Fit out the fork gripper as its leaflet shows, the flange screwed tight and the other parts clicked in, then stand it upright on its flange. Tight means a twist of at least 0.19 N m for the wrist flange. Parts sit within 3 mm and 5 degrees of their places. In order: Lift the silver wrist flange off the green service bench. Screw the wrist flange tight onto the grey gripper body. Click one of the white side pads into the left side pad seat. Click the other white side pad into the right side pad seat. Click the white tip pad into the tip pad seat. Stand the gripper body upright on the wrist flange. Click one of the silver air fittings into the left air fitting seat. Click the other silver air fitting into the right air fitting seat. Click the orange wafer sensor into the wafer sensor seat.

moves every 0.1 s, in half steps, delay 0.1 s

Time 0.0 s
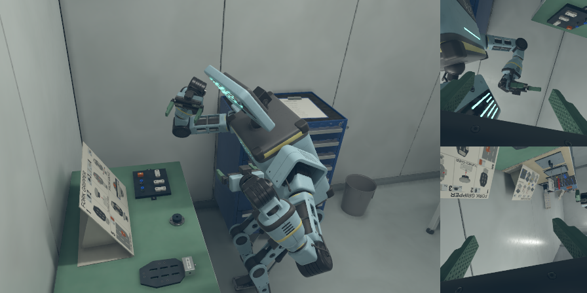C530 R469655569476528407597509478110e463707653 L524669505471525592405502469110e589714448

hold
R500496500 L500496500
R502484500e501478514 L502484500e498488500
R504468501e505458524 L502470502e496474503
R503454504500500502500e507446525 L502456502498500502500e496462503
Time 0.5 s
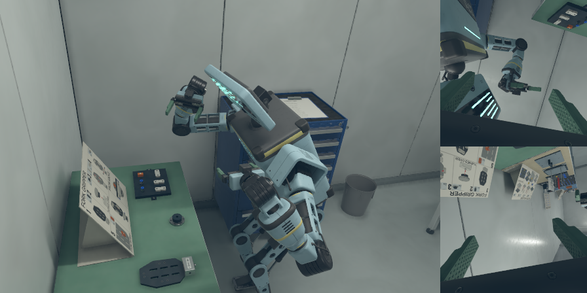C530 R470651569476528407597509478110e463702655 L524666506471525592405502469110e588711448

R502446502e508440521 L502448502e496452501
R502442500500500500500e507436517 L502442500e498446500
R502444500498500500500e509440515 L500444500e498448502
R502452502e511450516 L500454500e501456504
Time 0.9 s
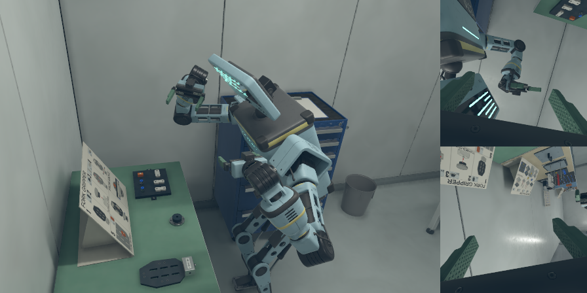C530 R471639569476528407597510478110e465688659 L524653506471526592405501469110e588700448

R500456502e513452516 L500458500500500502500e501460506
R500458502500500502500e515454513 L502458502e503460506
R502456500e515452513 L502456502e501458506
R502460500e517454515 L500460500e502460508
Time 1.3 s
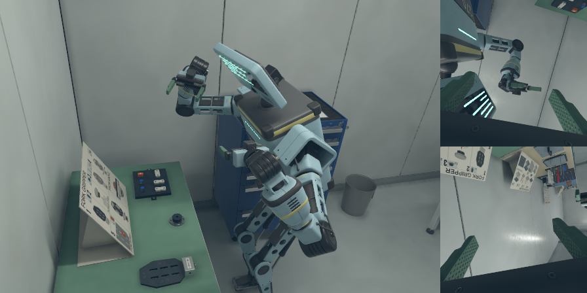C530 R471630570476527407597511478110e467680661 L525645506471525592405500470110e588693449

R500462500e519456517 L500462500e503460507
R498464500e521458516 L500464500e506460509
R496470501e526462517 L498470498500500498500e506462511
R496482499500500498500e531470523 L496480499e509468515
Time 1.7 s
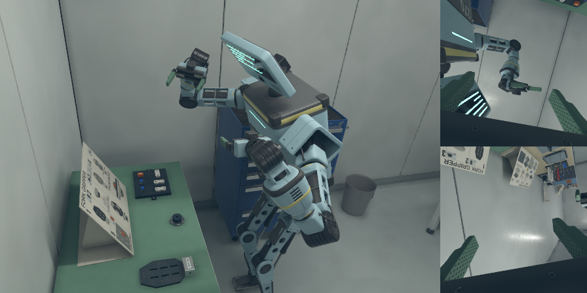C530 R471622570476527407597511478110e471670664 L525637506471525592405501470110e588685451

R491498498501500496500e522484518 L493494497501500496500e506482511
R491510498 L493506497
hold
hold
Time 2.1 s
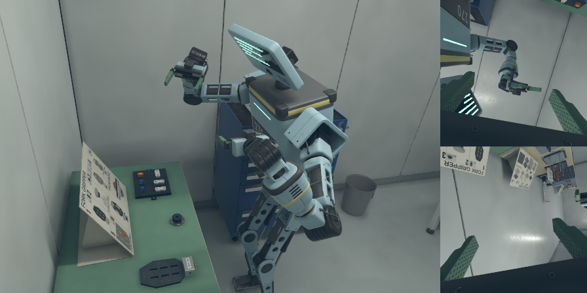C530 R469623569477529407597509478110e475667668 L523636505471525593405503470110e589681453

hold
L498498502502498500500
L480504500515498491500
L459512500530496478500
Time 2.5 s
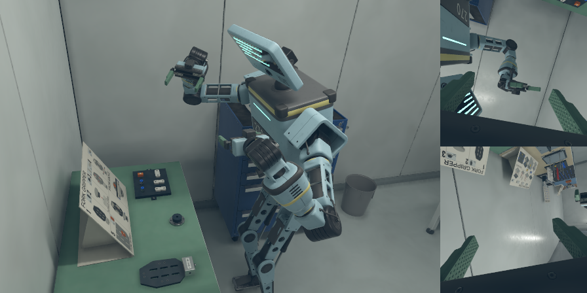C530 R470622569476528407597509478110e475667668 L522636505471522593405507469110e589682453

L442522503550488464500
L432536507564480451495
L426552508572476441500
L423566511577474432497
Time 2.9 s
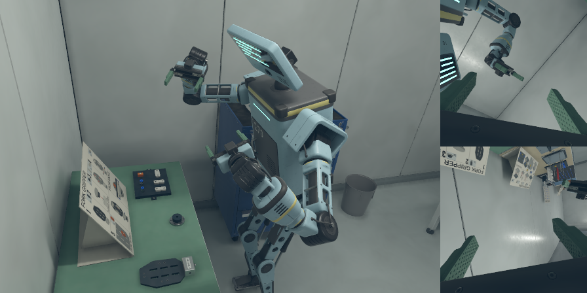C530 R469622569476528407597509478110e475667668 L508644507462492592420552472105e591693458

R500498500 L419576512578472428500
L419580512576472428500
L421584513574472429500
L425588512570472430495
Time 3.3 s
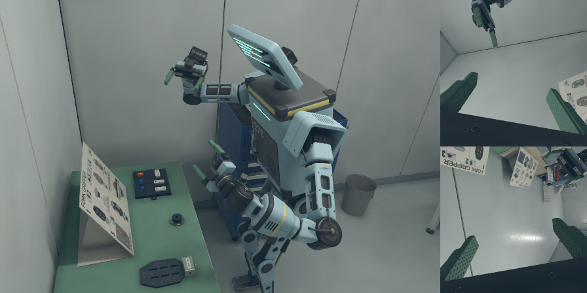C530 R469622569476528407597509478110e475667668 L492658509439473574458591498102e597701463

L431590511564470433500
L435592512562468433497
L443592513561468435500
L449594512557466436497e455460476
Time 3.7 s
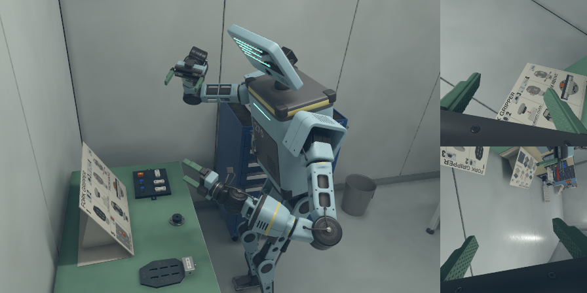C530 R470621569476528407597509478110e475667668 L475680512411484543507588547094e596697460

L454598513555466435500e443476489
L461602518554466433497e435492500
L469602520552464433500e429506512
L476602521548464432496
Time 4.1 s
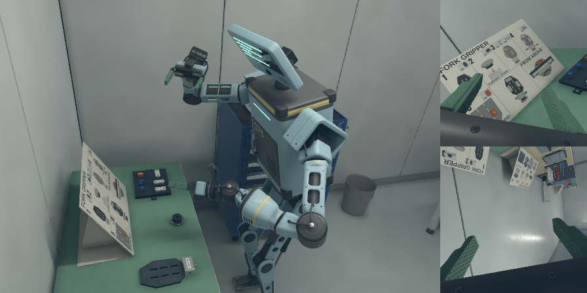C530 R469622569476528407597509478110e475667668 L467699516403514522526557578088e586695460

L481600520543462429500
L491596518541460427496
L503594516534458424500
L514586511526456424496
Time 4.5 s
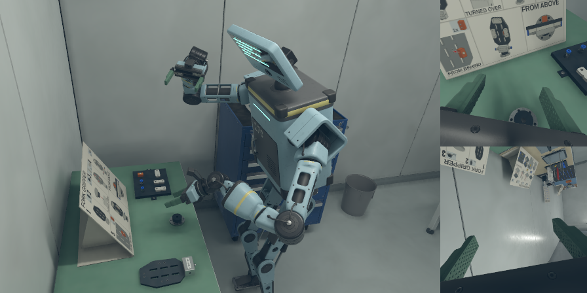C530 R470621569476528407597509478110e475667667 L464724520423563506517511598080e566700469

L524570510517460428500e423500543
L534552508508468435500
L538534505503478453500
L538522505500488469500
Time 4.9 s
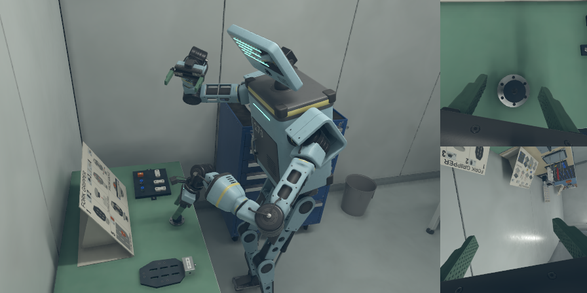C530 R469621569476528407597509478110e475667667 L470735522456590499497500600076e555700475

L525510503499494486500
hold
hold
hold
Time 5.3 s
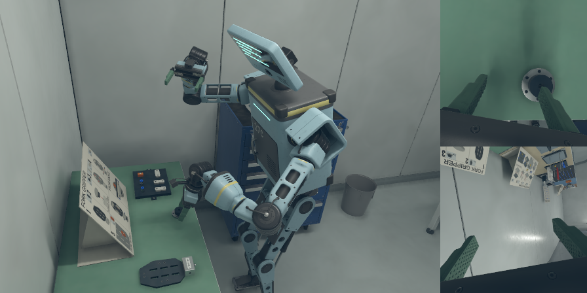C530 R470621569476528407597509478110e475667667 L474737523465594497493501600076e553701477

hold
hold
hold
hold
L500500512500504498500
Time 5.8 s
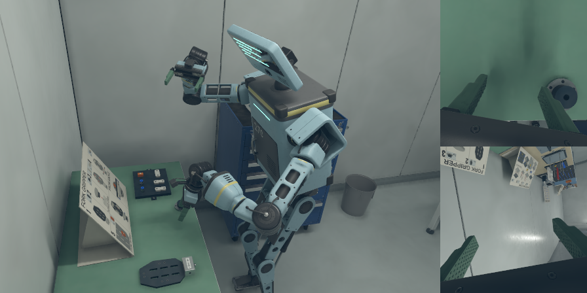C530 R470621569476528407597509478110e475667668 L474737523465594497493501600076e553701477

L503498528502506498500
L504496552502512500500
L507496570500516500500
L507496578500518498500
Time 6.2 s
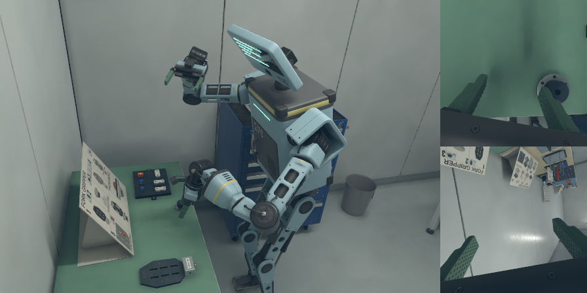C530 R470621569476528407597509478110e475667667 L475737531466594500500500600076e549702482

L506496574500518498500
L505498556500514500500
L503498538502510500500
L501498518
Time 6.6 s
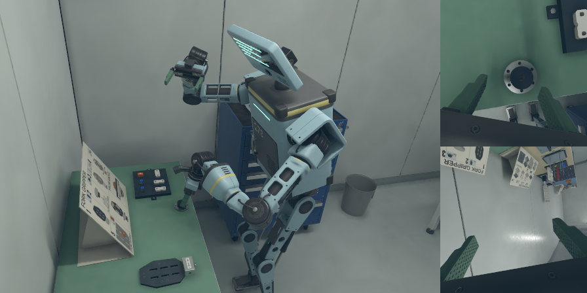C530 R469621569476528407597509478110e475667668 L476736544466594503510500599076e545703487

hold
L500500500
hold
L500504500500500500489
L496514501
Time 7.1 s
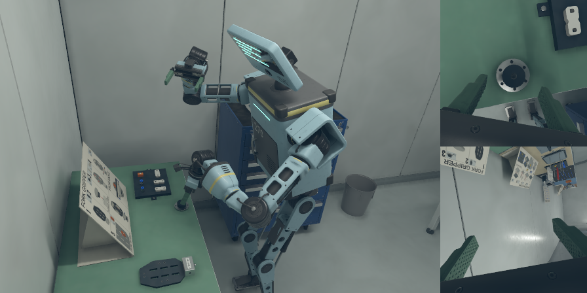C530 R470621569476528407597509478110e475667667 L476736546467594505512499599070e545703488

L492526502498500500487
L488534502
L486536503
L490530502e503502504
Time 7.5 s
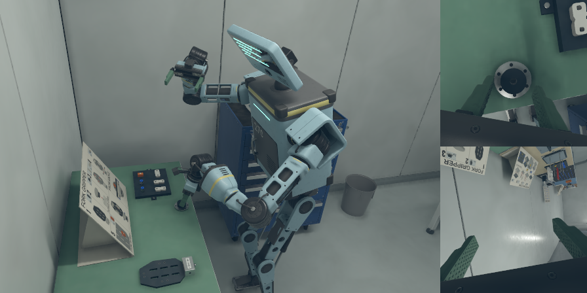C530 R469621569476528407597509478110e475667667 L474743547467594504512500599057e545705490

L494520499
L496508499500500502500
hold
hold
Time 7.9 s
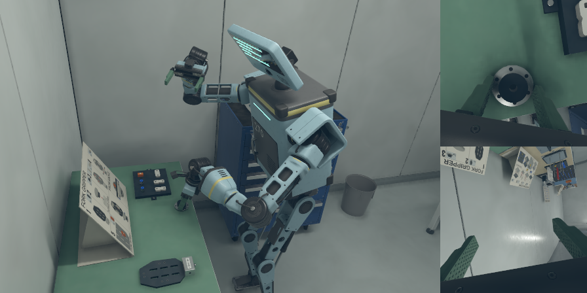C530 R469621569476528407597509478110e475667668 L473745547466594504512500599057e545705490

L502500500500500500460
L502500500500500500460
L500500500500500500460
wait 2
L500500500
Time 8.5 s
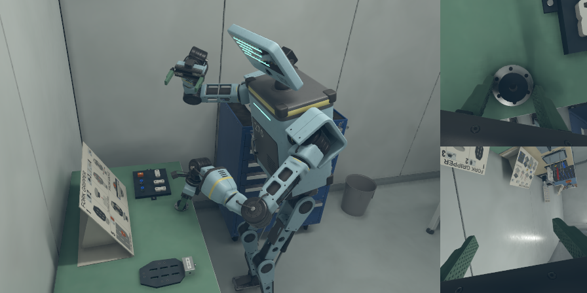C530 R469621569476528407597509478110e475667668 L473745547466594504512500599057e545705490

L500500500500500500460
L500500500500500500461
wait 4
L500492500
L500482500502498500500
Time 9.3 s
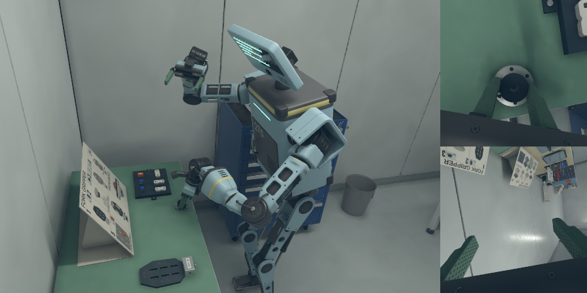C530 R470621569476528407597509478110e475667668 L473745547466594504512500599038e545705490

L497470496508494500500
L495462493518490501500
L491456487531482500500
L489454484540474498500
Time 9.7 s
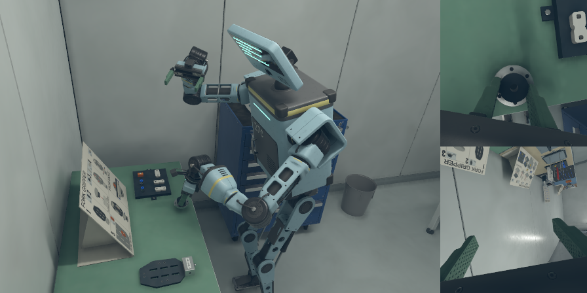C530 R469621569476528407597509478110e475667668 L473740546466594509508493599038e546704488

L486458480552468496500
L484462479560464493500
L483464475562464486500
L483460475562466484500
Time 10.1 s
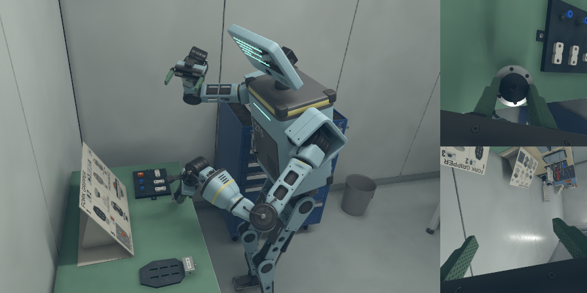C530 R470621569476528407597509478110e475667668 L469729541464585539482453586038e554707484

L485460474561468480500
L485460474560472474500
L485460474561476470500
L487458474561478468500
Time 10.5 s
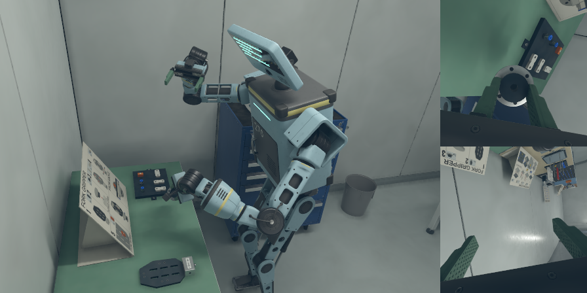C530 R470621569476528407597509478110e475667668 L466722536466569563458428556038e556709484

L487458474560480464500
L487458474556484463500
L487462476550490466500
L490468480541494472500
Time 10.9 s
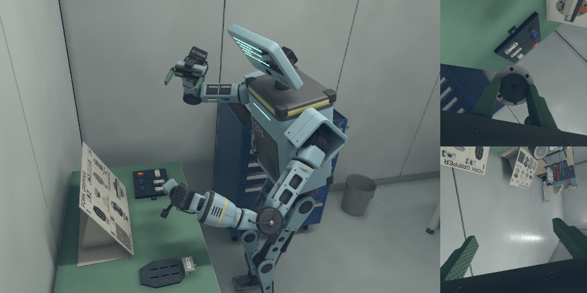C530 R470621569476528407597509478110e475667668 L463713530471545585433428515038e554709486

L493478487528496478500
L497486493516498487500
L499494496507500495500
L500498498
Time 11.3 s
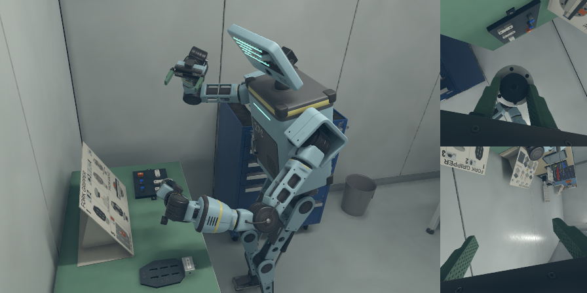C530 R469621569476528407597509478110e475667668 L462708527474529592421439497038e550708488

hold
L500498500500500500500
hold
L500500500
R504502497500498498500
R507506495499496496500
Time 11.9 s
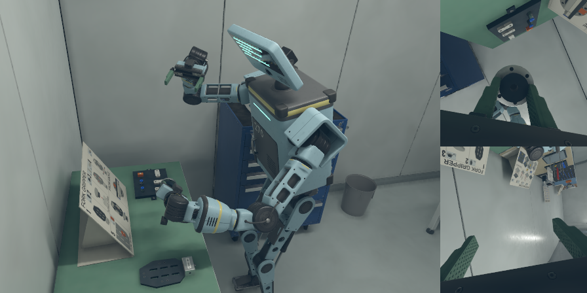C530 R470621569476528407597509478110e475667668 L462707527475528593421439497038e550708488

R513508493499492494500
R517508493501488494500e500502502
R520510490500486492500e501502504
R524510489498486490500e500506502
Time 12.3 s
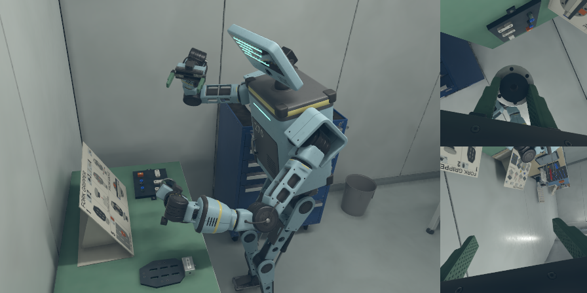C530 R472623568483529406599505484110e475668667 L462707527475528593421439497038e550708488

R528514488498482488500e502512498
R532512488497480486500e502512498
R534510487497478482500e502512498
R537510489494476481500e502514500
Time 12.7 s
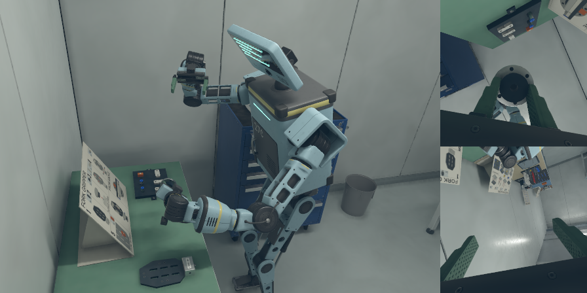C530 R479626565500528404600495498110e476670667 L462707527475528593421439497038e550708488

R539508490494474479500e504516499
R539504492492474477500e504516497
R542500494491474473500e504518497
R538498497490474469500e504522497
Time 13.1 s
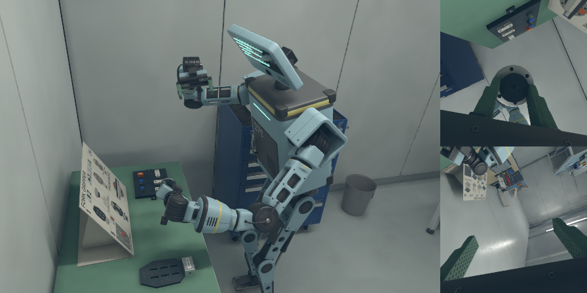C530 R488627563523521405596479518110e476674667 L462707527475528593421439497038e550708487

R536488499488474468500e506518497
R531486500485474464500e507522497
R523480502485476462500e507522497
R515478503484478458500e507524497
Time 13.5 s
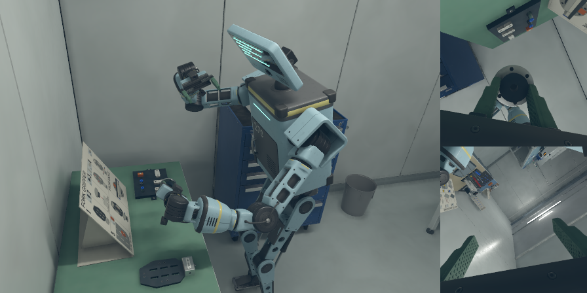C530 R495625562544503410582459539110e478678666 L462707527475528593421439497038e550708488

R507474505483480456500e507524497
R495474507485482452500e507526497
R485472507484484450500e507524497
R472474503485486446500e509526496
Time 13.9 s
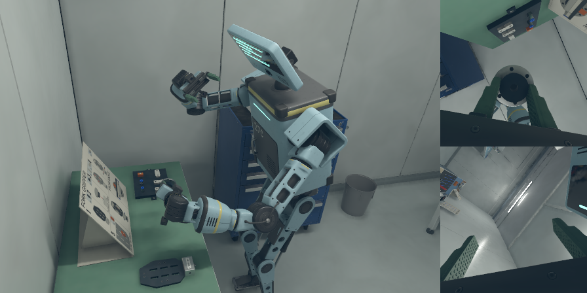C530 R496620563553480417562442553110e479682666 L462707527475528593421439497038e550708488

R460478502487490443500e511526496
R449486500489494443500e512528498
R436494498491496441500e512528498
R427504494494496438500e512528498
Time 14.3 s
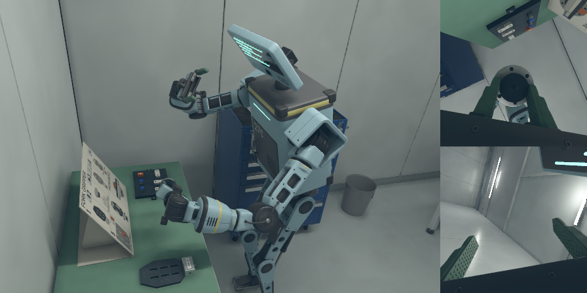C530 R486615564542449425526428564110e482689665 L462707527475528593421439497038e550708487

R420516489496498438500e514526497
R415532484500500439500e516526499
R415546482504500438500e516528499
R414562478508500435500e516528499
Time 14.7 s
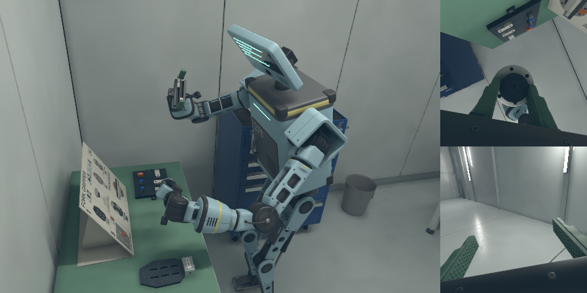C530 R471618562519435427494425566110e484693665 L462707526475528593421439497038e550708487

R418574475510500437500e516528499
R426586474513500439500e516526499
R435600470517498440500e516526501
R447608469517496442500e516526499
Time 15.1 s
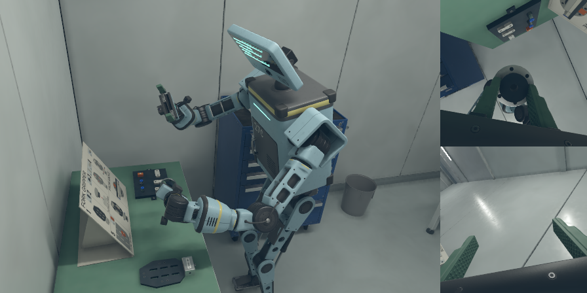C530 R453634557488439422459431560110e487699665 L462707527475528593421439497038e550708488

R460614471519494441500e518524499
R472620471520492443500
R483618473520490447500
R493620475520488447500e516520501
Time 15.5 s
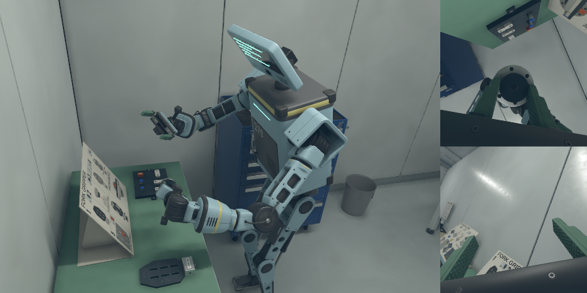C530 R444658550470459414430448549110e491704665 L462707527475528593421439497038e550708487

R502610479517486450500e516518499
R510602480516484454500e516518497
R515590483514484459500e511516496
R520580486512484459500e511514496
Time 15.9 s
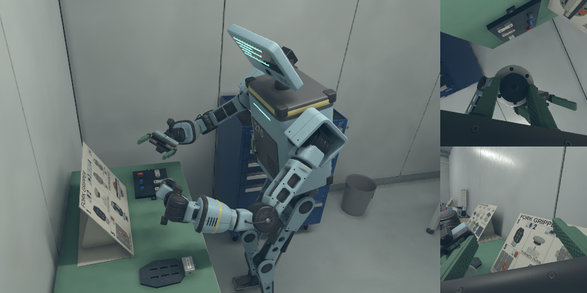C530 R444682545468483407411472536110e494708665 L462707527475528593421439497038e550708488

R520568490511484461500e509512496
R523554492510484466500e507508497
R523550494506484468500
R524536495503482471500
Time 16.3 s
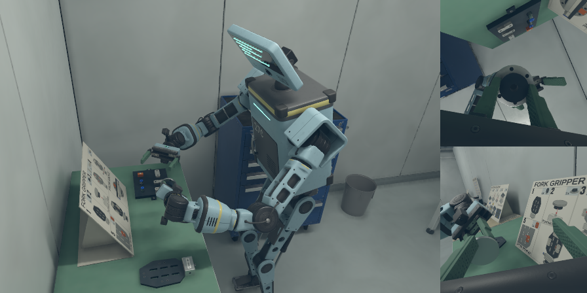C530 R449699542479500402402500521110e497711663 L462707527475528593421439497038e550708487

R524530497501484473500
R526522497501484475500e504504497
R524518497500484478500e502502498
R522512498498486480500e502502498
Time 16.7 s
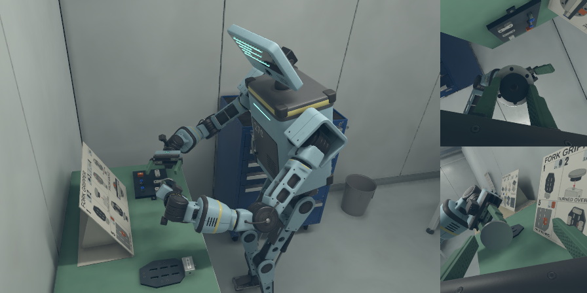C530 R454704542490504401402517511110e498712663 L462707527475528593421439497038e550708487

R520510500497488482500e504504497
R518508501497490484500e504504497
R516504501497490486500e504504497
R515502501498492488500e502502498
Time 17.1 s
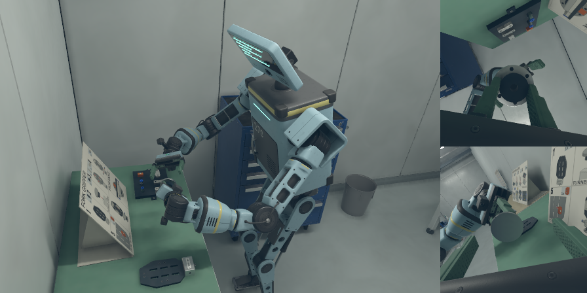C530 R459707541500502400405532500110e499713662 L462707527475528593421439497038e550708487

R510500500496494491500e502502498
R508502500497494494500
R506502501499496496500
hold
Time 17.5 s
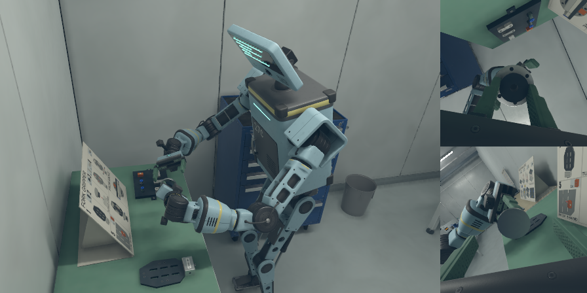C530 R461707542505500400407537495110e499714662 L462707527475528593421439497038e550708487

hold
R500500498500500500491
R502502487
R503504473498500500476
